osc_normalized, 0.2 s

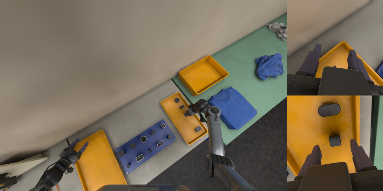R 414 -372 65, -1 0 -100, 52 -86 -1, 64. L 194 405 170, 75 -25 -62, -31 -95 0, 59. Base. Head 0 69. Camera 216 0 971, 36 0 -93, 0 -100 0

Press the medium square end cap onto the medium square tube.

[0.000, -0.001, -0.004, 0.000, 0.000, 0.000, -0.35, 0.000, 0.000, 0.000, 0.000, 0.000, 0.000, -0.25, 0.000, 0.000, 0.000, 0.000, 0.000]
